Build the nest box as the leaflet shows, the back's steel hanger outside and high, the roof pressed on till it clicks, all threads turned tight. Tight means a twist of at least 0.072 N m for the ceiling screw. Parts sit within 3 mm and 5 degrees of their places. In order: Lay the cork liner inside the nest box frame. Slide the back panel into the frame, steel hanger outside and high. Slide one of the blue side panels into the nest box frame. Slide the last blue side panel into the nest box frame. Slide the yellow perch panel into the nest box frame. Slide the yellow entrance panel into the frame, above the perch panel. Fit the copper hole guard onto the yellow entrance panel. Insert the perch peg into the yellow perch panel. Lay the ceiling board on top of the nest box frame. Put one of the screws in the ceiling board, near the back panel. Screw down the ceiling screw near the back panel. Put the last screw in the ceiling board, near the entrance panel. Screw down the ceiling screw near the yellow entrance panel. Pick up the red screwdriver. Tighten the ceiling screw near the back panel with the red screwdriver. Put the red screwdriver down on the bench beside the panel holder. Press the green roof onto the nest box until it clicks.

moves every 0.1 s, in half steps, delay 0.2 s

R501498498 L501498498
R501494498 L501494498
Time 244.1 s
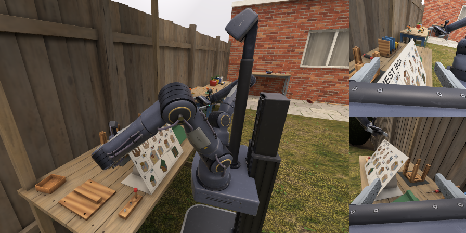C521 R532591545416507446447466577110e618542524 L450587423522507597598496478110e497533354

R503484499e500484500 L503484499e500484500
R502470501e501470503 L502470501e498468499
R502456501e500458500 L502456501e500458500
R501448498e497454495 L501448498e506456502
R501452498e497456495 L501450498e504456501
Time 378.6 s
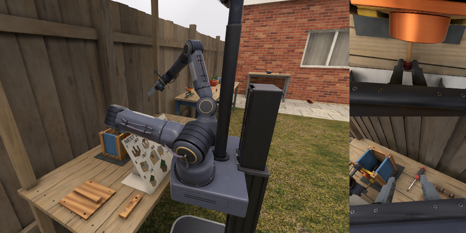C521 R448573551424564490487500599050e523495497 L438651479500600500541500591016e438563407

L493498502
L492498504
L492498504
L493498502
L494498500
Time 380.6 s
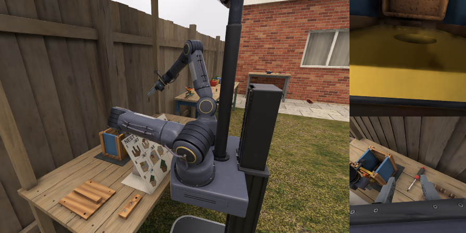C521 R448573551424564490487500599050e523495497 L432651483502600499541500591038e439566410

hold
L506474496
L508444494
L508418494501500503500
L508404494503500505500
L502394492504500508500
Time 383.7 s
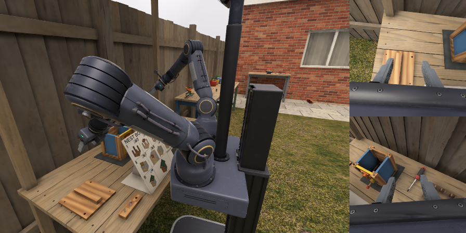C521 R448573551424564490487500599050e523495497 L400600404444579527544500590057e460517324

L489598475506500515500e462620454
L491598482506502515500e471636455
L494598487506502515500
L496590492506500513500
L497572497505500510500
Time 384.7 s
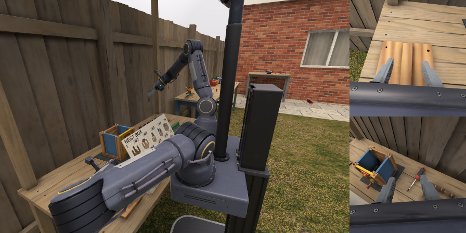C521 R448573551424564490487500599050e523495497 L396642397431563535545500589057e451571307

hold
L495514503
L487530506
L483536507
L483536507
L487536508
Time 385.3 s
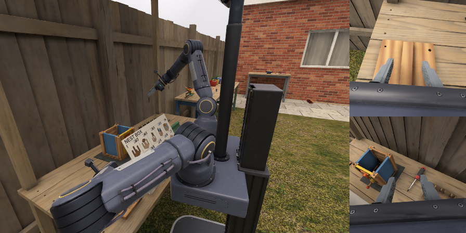C521 R448573551424564490487500599050e523495497 L394647397431563535545500589057e450574308

L489532507
L495526503
L500520500
L501510498
hold
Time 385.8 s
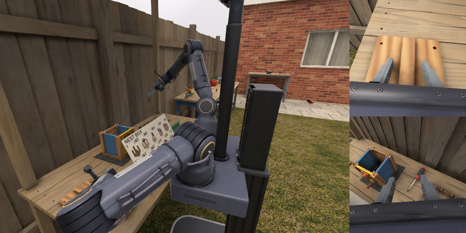C521 R448573551424564490487500599050e523495497 L391656399431563535545500589057e449583311

hold
L503498499500500500460
L503500499500500500460
L503500499500500500460
hold
L502498501500500500460
L500498500500500500464
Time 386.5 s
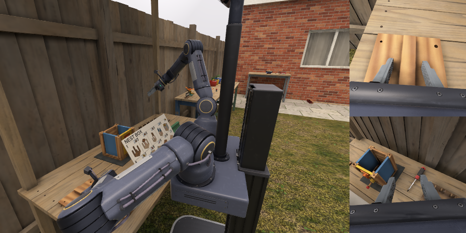C521 R448573551424564490487500599050e523495497 L391657399431563535545500589050e449584311

hold
hold
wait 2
L502478501
L502456501
L502434501
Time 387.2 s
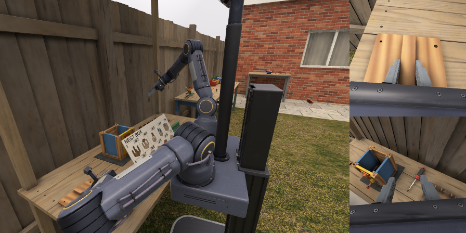C521 R448573551424564490487500599050e523495497 L391657399431563535545500589029e449584311

L503418499
L502410501
L502402501
L502400501
L500400500
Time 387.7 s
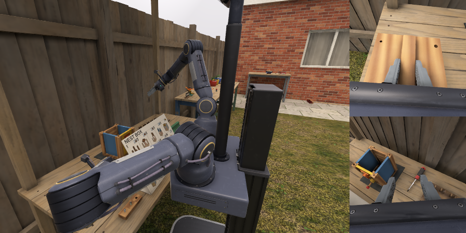C521 R448573551424564490487500599050e523494497 L391639399431563535545500589029e448567310

L500400500
L503402499
L503404499
L502418501
L500434500
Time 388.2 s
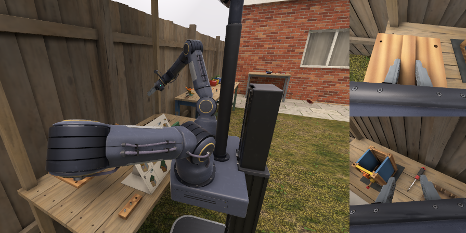C521 R448573551424564490487500599050e523495497 L391612399431563535545500589029e454538313

L500450500
L501474498
L501490498
hold
L503498499502500501500
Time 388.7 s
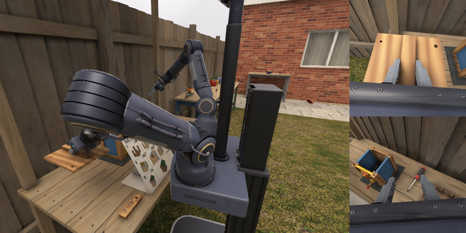C521 R448573551424564490487500599050e523495497 L391597399431563535545500589029e462522317

L503498499
hold
hold
B501495496
B502486488
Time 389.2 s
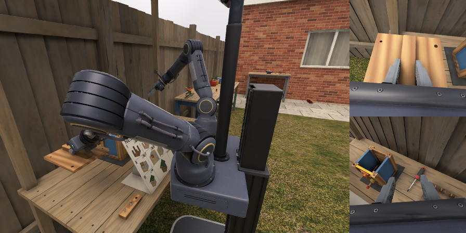C521 R448573551424564490487500599050e523495497 L391597399431563535545500589029e462522317

B503477480
B504468473
B505459465
B505452459
B505445454
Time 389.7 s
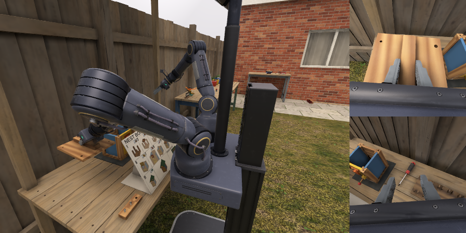C521 R460573569424564495494500600050e530495507 L392597421434563540551499586029e458522331

B506441450
B506436445
B506433442
B506432442
B506433442
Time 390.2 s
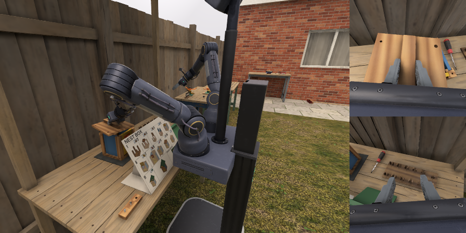C521 R500573612424564510513500599050e555494537 L405597480442563552567499575029e453522376

B506434444
B506438447
B506444452
B506448455
B505457463
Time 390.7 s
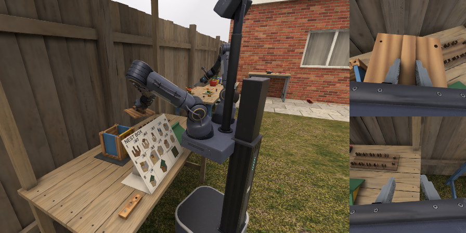C521 R554573651428564526534500594050e592494566 L433597542455563563581500559029e458522431

B504463468
B503473477
B502481484
B501492492
hold
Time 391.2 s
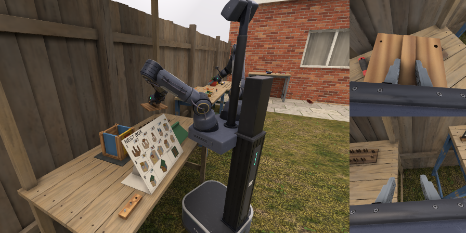C521 R588573668431564534545500589050e618494580 L455597575463563568588500548029e467522465

hold
hold
hold
hold
hold
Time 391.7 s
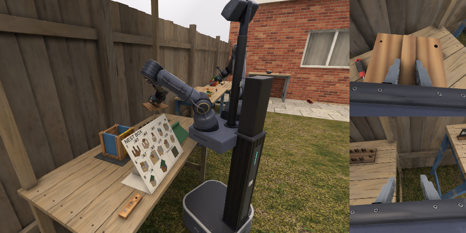C521 R590573669432564535546500589050e621495581 L456597576463563568588500548029e467522468

hold
L495474488500496500500
L487448475498490499500
L479428455496484501500
L472424438496476501500
L463434421496470501500
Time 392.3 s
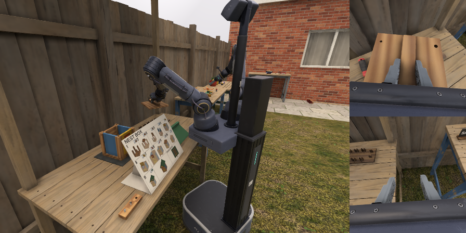C521 R590573669432564535546500589050e621494581 L454592574461564567586500551029e473516466

L458450409497466501500
L460480403497464501500
L460508398499462502500
L465538402502464501500
L471560408504466501500e475518481
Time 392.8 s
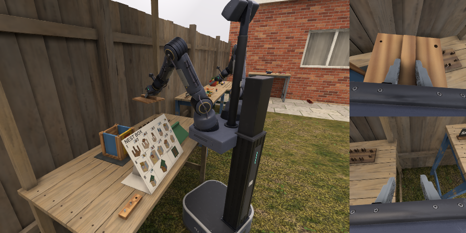C521 R590573669432564535546500589050e621495582 L445578552444566551569502573029e500496461

L481570424504472501500e440542472
L486572439504478501500
L492560460503486503500
L498546474501490503500
L501524485
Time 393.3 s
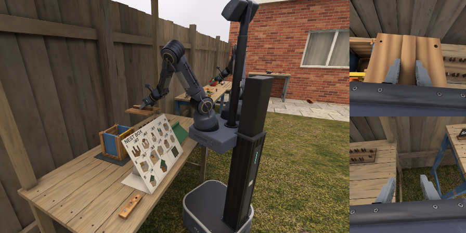C521 R590573669432564535546500589050e621495582 L438594530431564534545500589029e492502455

hold
hold
L502496501502500501500
hold
hold
